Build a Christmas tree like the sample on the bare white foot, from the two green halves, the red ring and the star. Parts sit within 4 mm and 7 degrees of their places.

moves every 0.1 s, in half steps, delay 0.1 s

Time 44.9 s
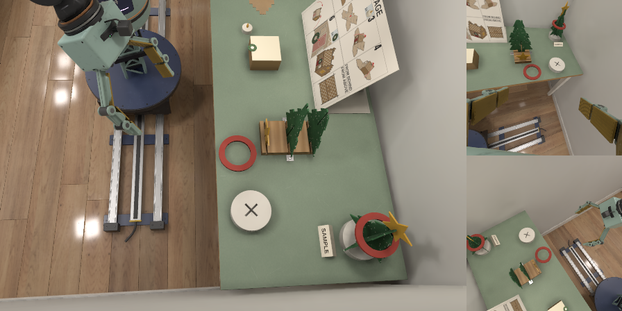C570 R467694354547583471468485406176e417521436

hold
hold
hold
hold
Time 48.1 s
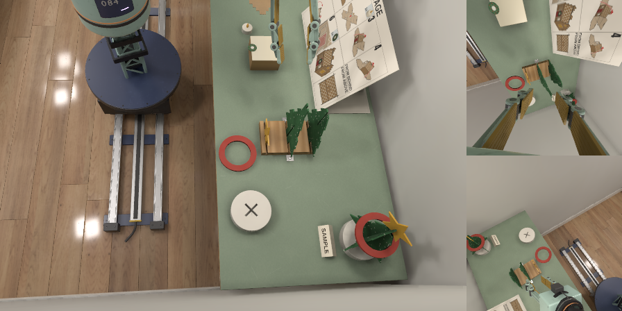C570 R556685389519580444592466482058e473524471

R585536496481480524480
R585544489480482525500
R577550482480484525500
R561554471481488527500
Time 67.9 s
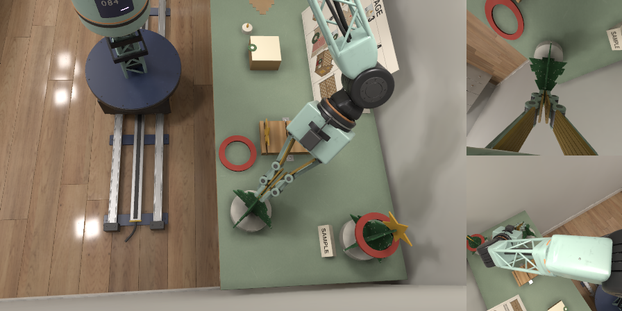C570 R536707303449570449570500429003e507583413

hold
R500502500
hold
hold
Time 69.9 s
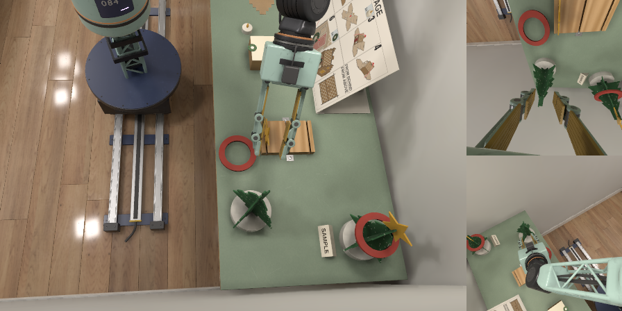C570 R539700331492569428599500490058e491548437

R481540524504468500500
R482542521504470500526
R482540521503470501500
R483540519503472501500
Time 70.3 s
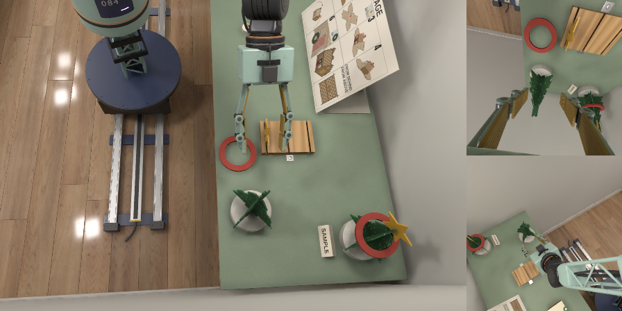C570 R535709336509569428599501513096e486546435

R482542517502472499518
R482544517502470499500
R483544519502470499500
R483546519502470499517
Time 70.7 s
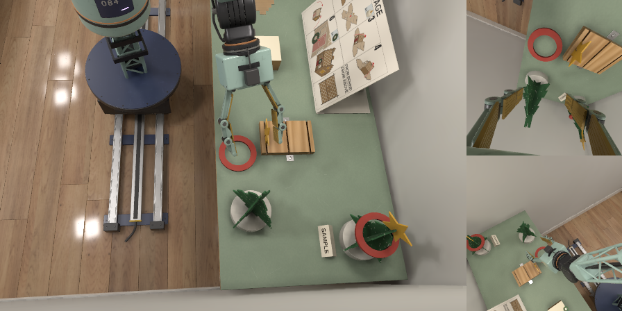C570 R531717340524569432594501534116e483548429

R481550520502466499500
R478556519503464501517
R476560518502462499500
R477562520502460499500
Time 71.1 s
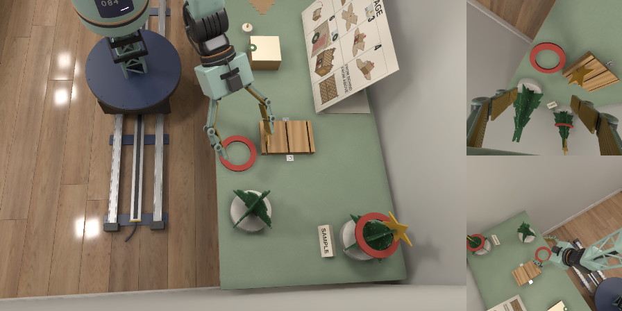C570 R527728344538570440584501555142e479553418

R477560520502462499500
R480552518502466499500
R483540511503474498500
R488528507503482498500
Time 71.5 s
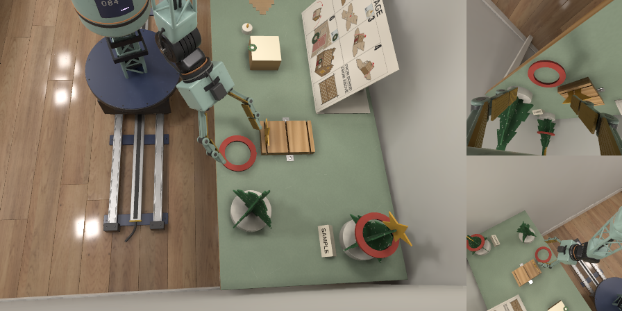C570 R522740349552570451568501574142e472563403

R494516501501488497500
R497512502500492500500
hold
hold
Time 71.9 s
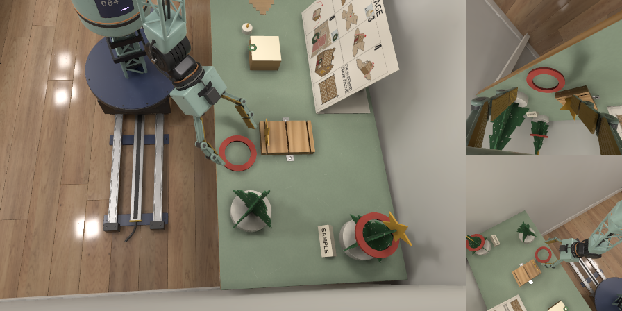C570 R521744350556570456562501579142e468567397

hold
R504518495
R509538491
R512546489
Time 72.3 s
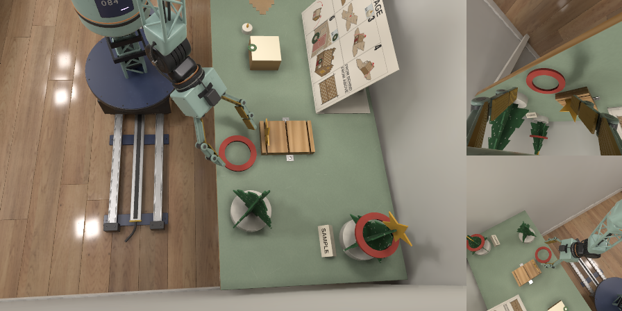C570 R521746349556570456561501579142e469568396

R510536492
R506524494499500498500
R503518496
R501508497
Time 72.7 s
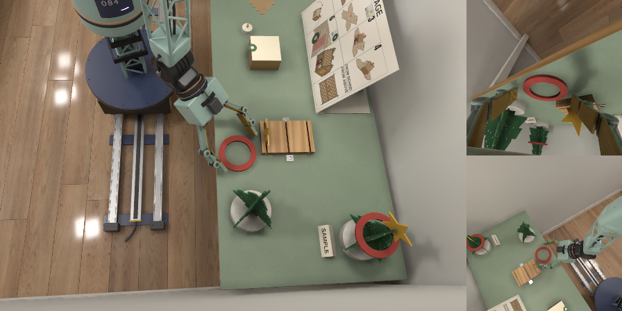C570 R523753347556570456561500579142e472576391

hold
hold
R500500500500500500468
hold
hold
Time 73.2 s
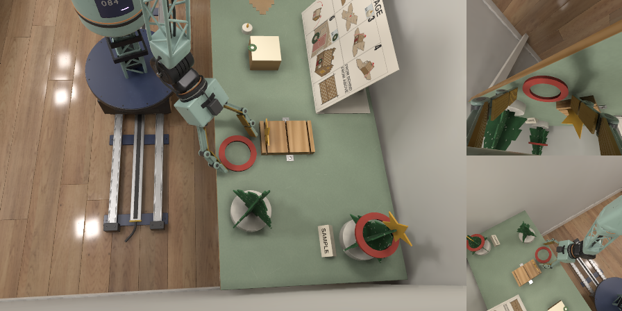C570 R523754347556570456561500579141e472577390

hold
hold
hold
hold
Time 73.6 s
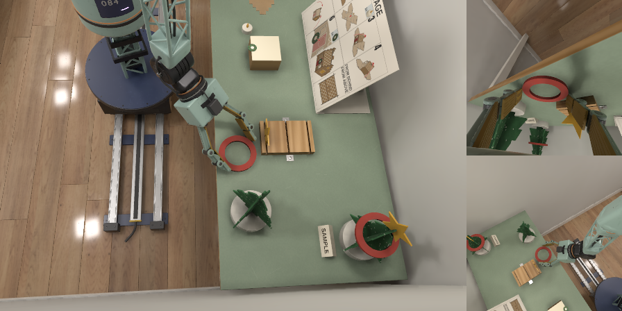C570 R523754347556570456561500579118e472577390

hold
R500490500
R500478500500502500500
R499458498501508502500
R502440495501514502500
R504420486501522502500
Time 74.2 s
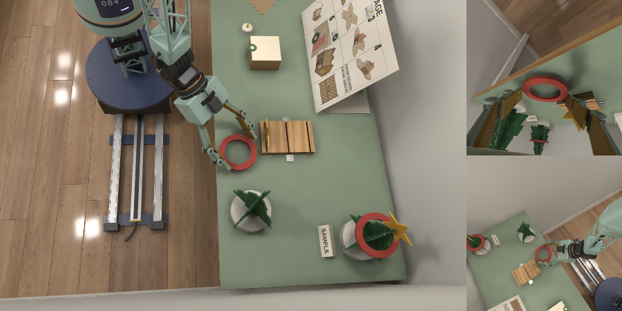C570 R523749347556570455563500578118e472573393

R505404476500528500500
R509398467498532501500
R508398461498532501500
R510402456499532503500
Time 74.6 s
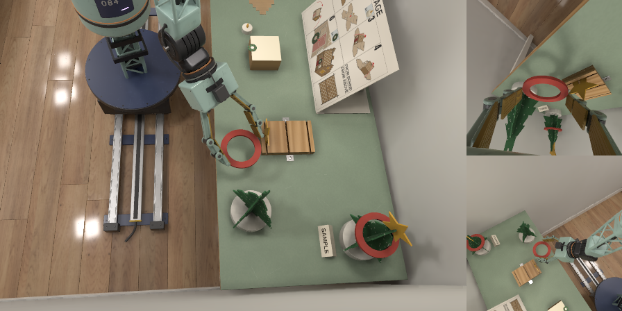C570 R524731342547570446576499565118e471556409

R510402451498530501500
R512410452498528501500
R512418452497528502500
R513430454497526502500
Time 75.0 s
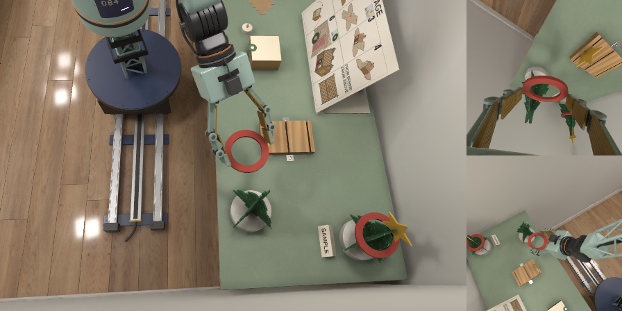C570 R526711333534571438588499548118e468543423

R511440455498524501500
R511448453497522499500
R512454452497520499500
R513460445496520500500
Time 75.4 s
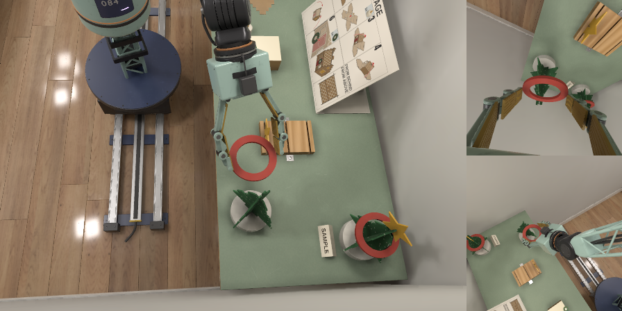C570 R528698323523571433595500532118e468539430

R513468438498522501500
R515476432497524499500
R518488429497524499500
R517502436496524500500
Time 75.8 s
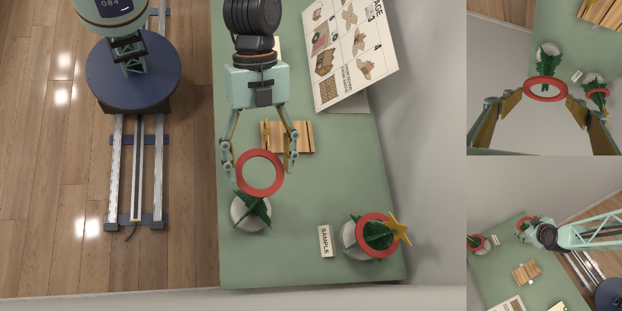C570 R531691311512571430599500517118e471541429

R511516457496518500500
R504520479496512500500
R501518493
R499512498
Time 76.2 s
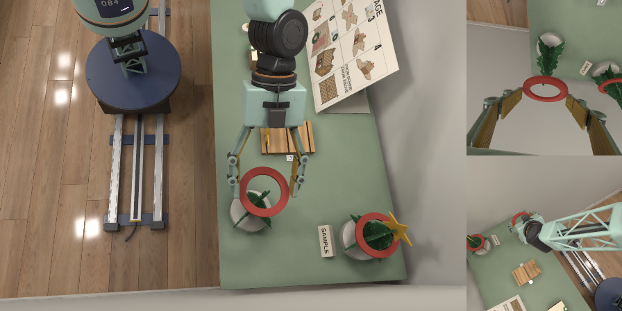C570 R533693301502570429600500503118e478549423

R498506501
hold
hold
hold
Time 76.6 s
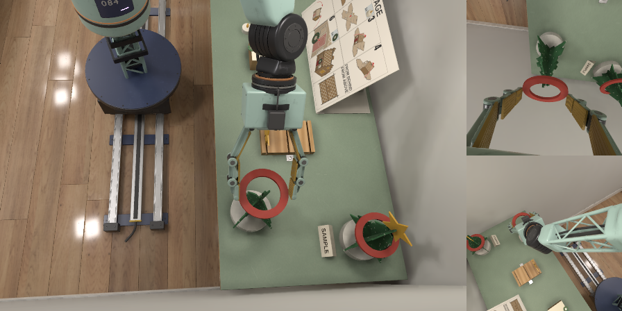C570 R533695301502570428600500503118e479550423

R499520503
R499544503
R500566500500500500500
R500574500
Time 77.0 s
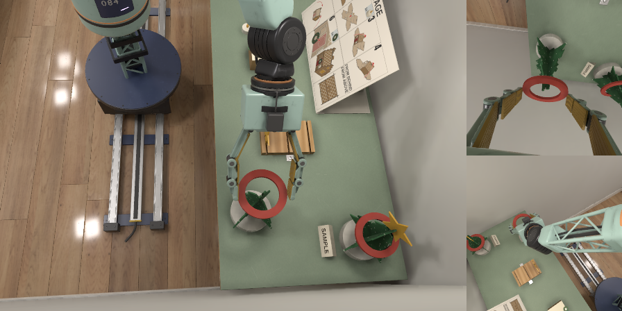C570 R533699301502570429600500503118e480552421

R501574502
R501568502
R500560500
R500552500
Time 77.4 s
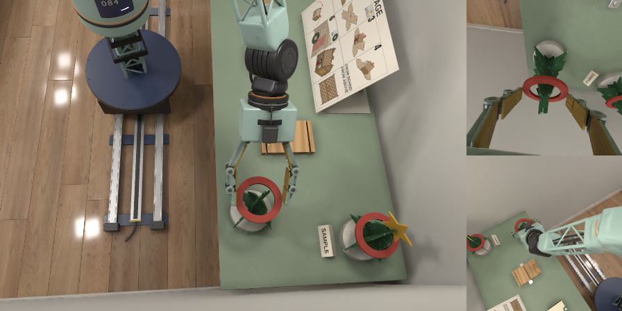C570 R533714301502570429600501503118e485561415

R498542501
R498530501
R500522500
R500516500502500499523
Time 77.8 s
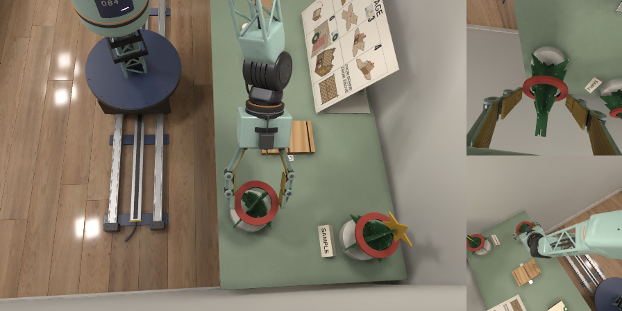C570 R533723301502570428600500503118e488566411

R500508500
R500500500500500500500
hold
R500500500
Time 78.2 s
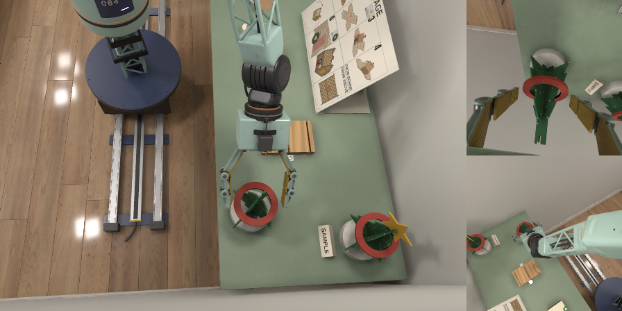C570 R533726301502570429600500503142e489568411

hold
hold
hold
R500488504
R500476509500500500494
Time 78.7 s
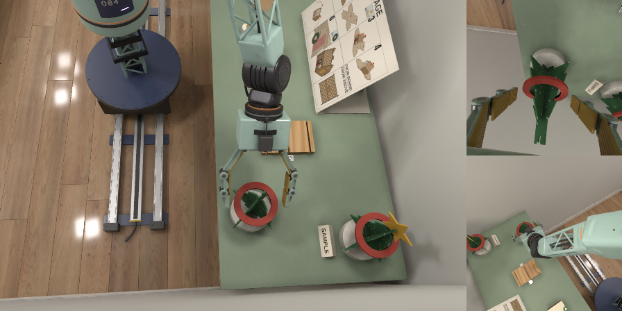C570 R533726301502570429600500503142e489568411

R502460524
R505454543500500500474
R510450568
R515454588501500502466
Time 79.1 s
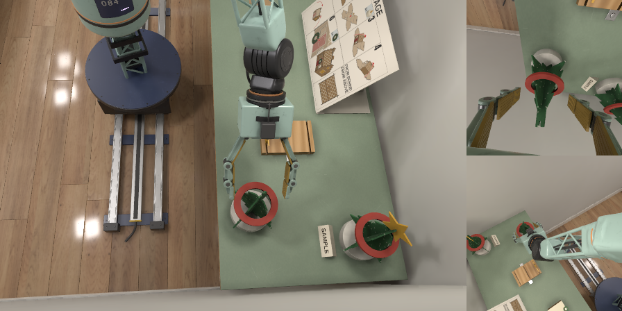C570 R534717308503570428600500503122e487561416

R517466600
R517478605501500502468
R519500604
R518520602503500501467
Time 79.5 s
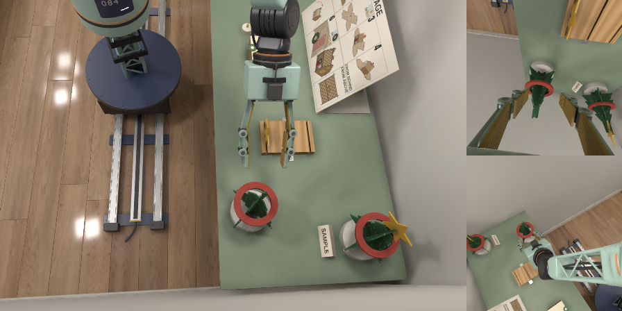C570 R538710329503569428600500504079e489552430

R519540599
R518550598501500502467
R518558595
R516562592
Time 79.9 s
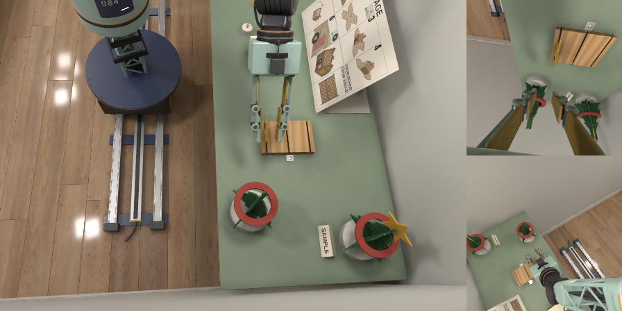C570 R542718349504569428600500505037e497552439

R513558582
R513554568
R508542551503500501500
R506532536
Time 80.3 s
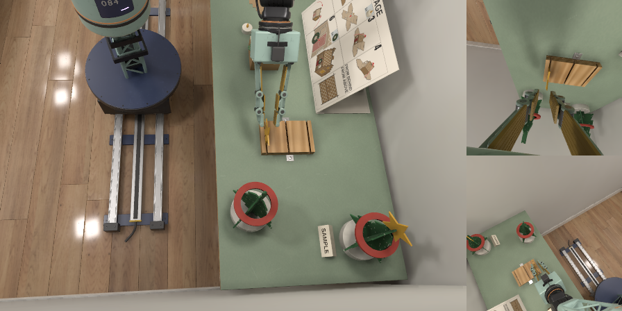C570 R545729365503569428600500504032e508558445

R503520521
R503512514
hold
hold
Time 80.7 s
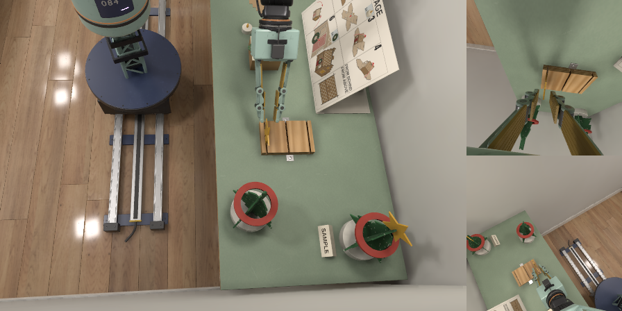C570 R545733370503570428600500505032e513561447

hold
R499514487
R502528474
R500534468
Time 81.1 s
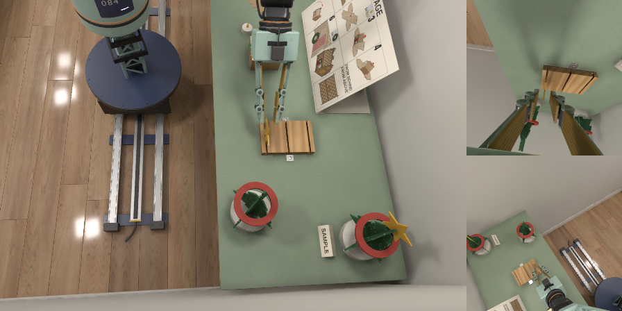C570 R545735368503570429600500504032e513562446

R502524474
R502516483
R502514487
hold
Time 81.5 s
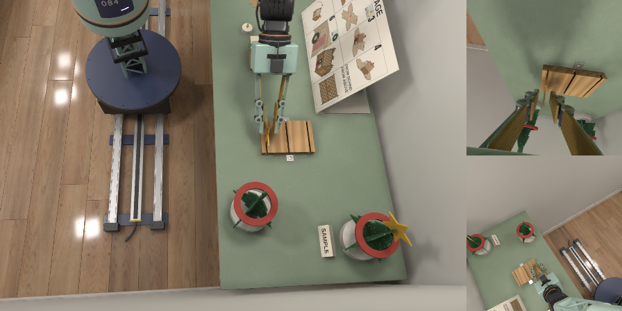C570 R546740363503570429600501504032e515567441

hold
hold
R500500500500498500468
hold
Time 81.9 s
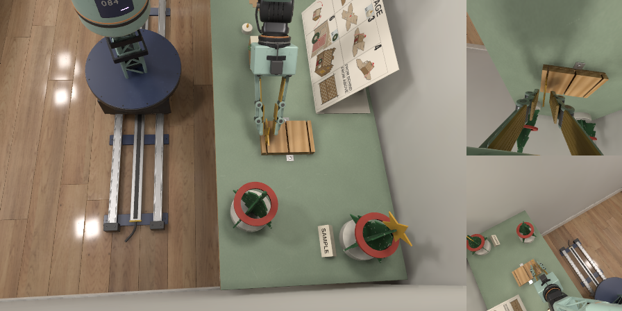C570 R546741363503570429600500505032e515568440

hold
hold
hold
hold
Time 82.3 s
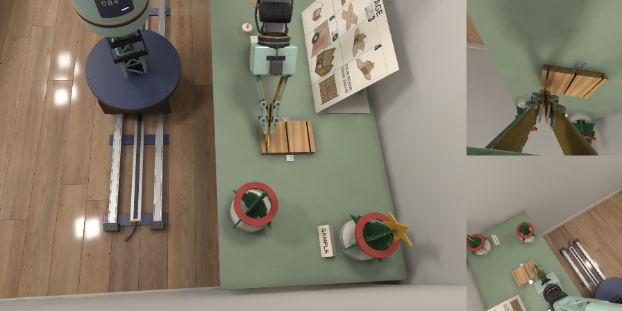C570 R546741363504570429600500505003e515568440

hold
hold
R500476500
R501452497502498499500
R498426488502490492500
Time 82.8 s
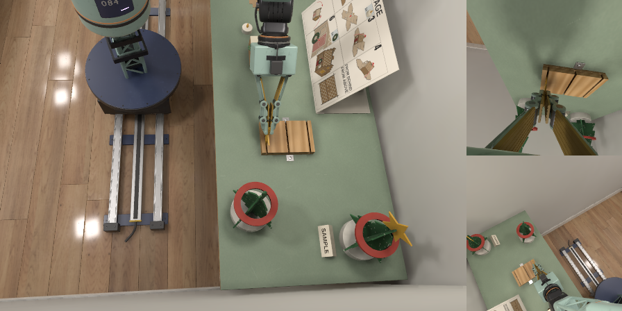C570 R546740362504570428600500505003e514567441

R494418473503480485500
R489414460503474480500
R488416454504472479500
R488420449504474482500
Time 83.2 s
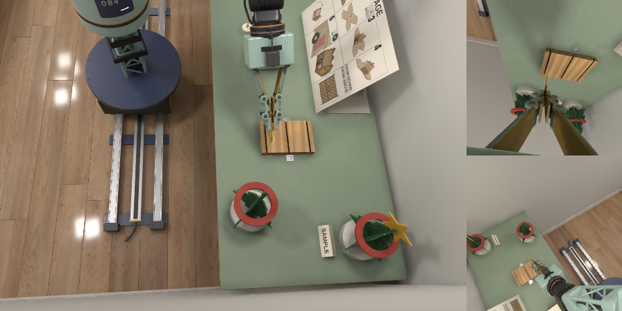C570 R545723358517570430598492517003e498553440

R487418448502474483500
R488420445501476486500
R487424443500476488500
R486428442500476491500
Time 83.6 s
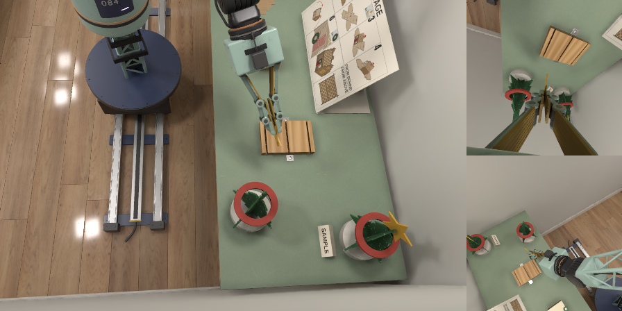C570 R542706347537568437592481533003e477541435

R484432438497478495500
R484436434494478497500
R484442429493478499500
R481450424493480504500
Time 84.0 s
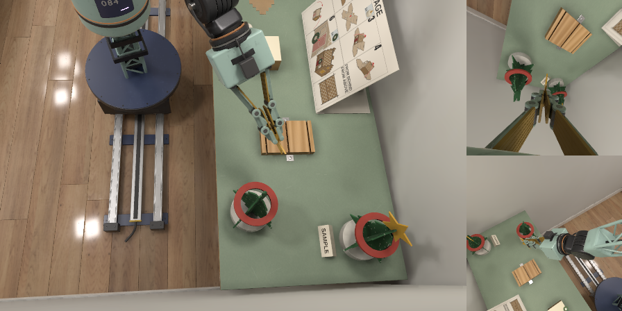C570 R539691334549566443585479548003e462535432

R480460419491480509500
R480474415491482512500
R479486413489482513500
R480500419488484516500
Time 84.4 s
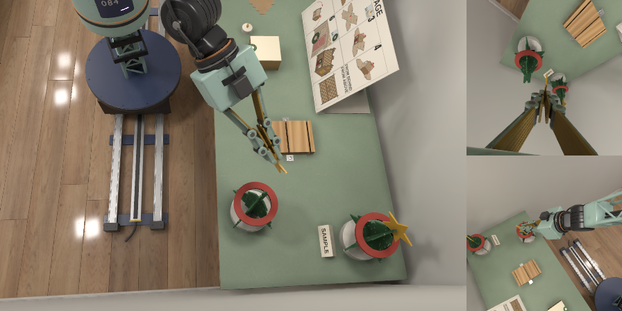C570 R535683318553566447578486561003e453535426

R483508427489486517500
R489520451492490514500
R496526477496494509500
R502522495
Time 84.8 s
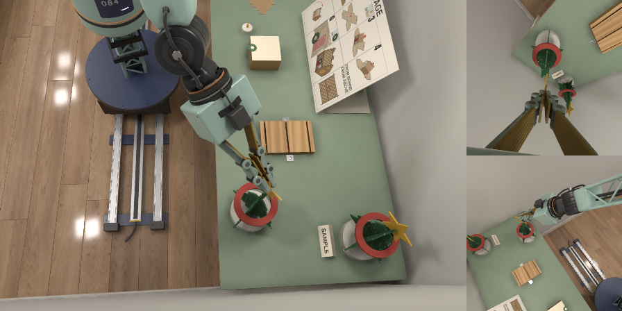C570 R531685303551570450571498570003e451540417

R503518501
R501512502
hold
hold
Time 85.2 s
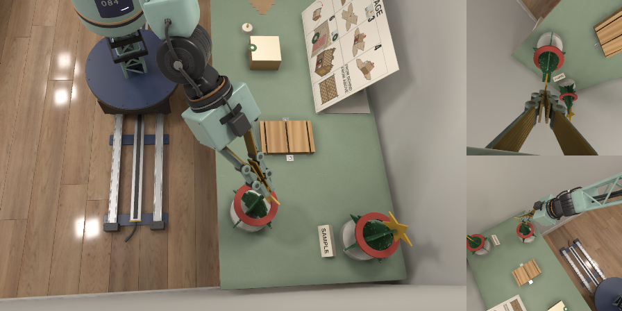C570 R531689302550570449571500570003e453542415

hold
hold
R501504502
R501508502
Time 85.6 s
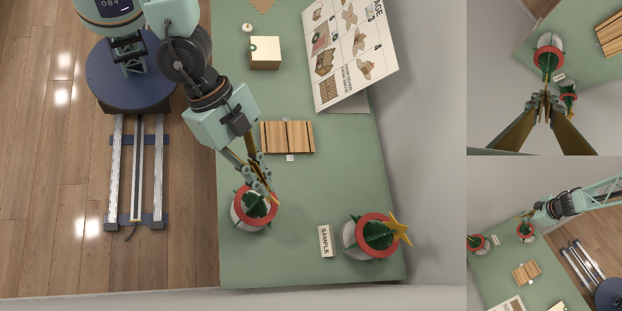C570 R531689302550570449571500571003e453542415

R501510502
R500510500
R500510500
R500512500
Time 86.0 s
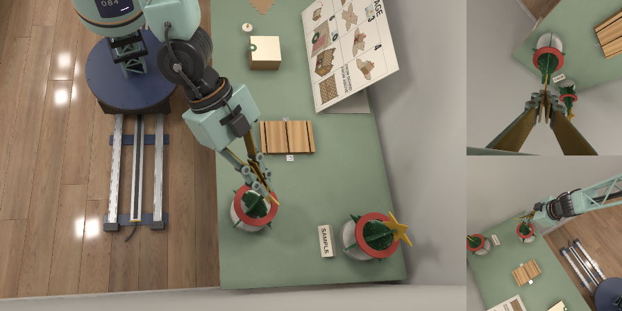C570 R531691302550570449571500570003e453543415

R500510500
R500510500
R500512500
R500512500
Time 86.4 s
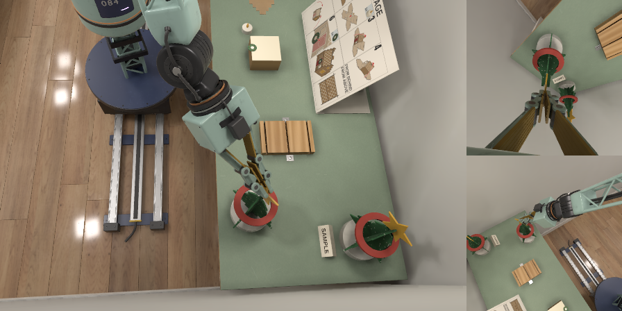C570 R531693302550570449571500571003e454544413

R500510500
R498508501
R500510500
R500510500
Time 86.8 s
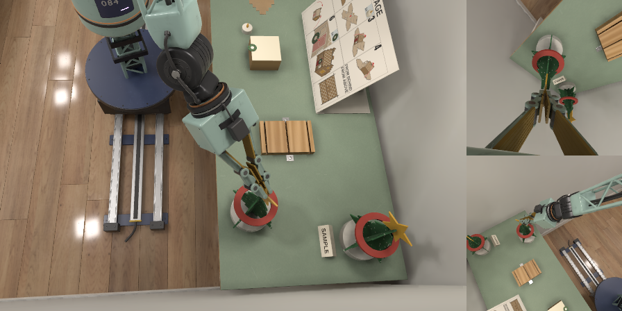C570 R531695303550570449571500571003e454545412

R500508500
R499506503
R500506500
hold
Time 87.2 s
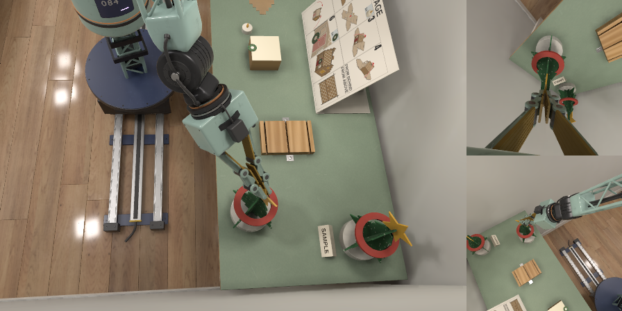C570 R531697303550570449571500571003e455546411

R500502500
hold
R500502500501500502526
hold
R500502500500500500500
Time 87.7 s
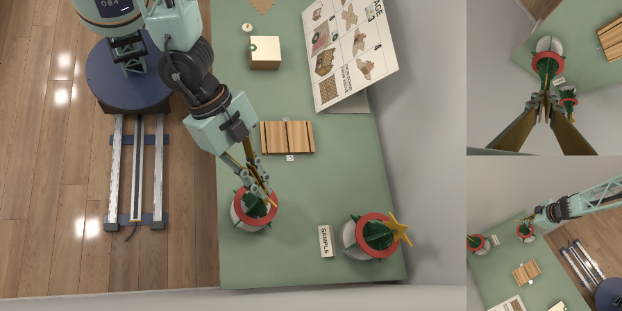C570 R531697303550570449571500571004e455546411

hold
hold
hold
hold
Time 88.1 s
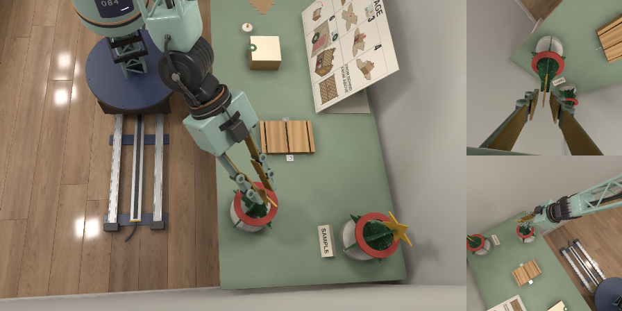C570 R531697303550570449571500571032e455546411

R490484510
R475466525
R461442540
R456434545
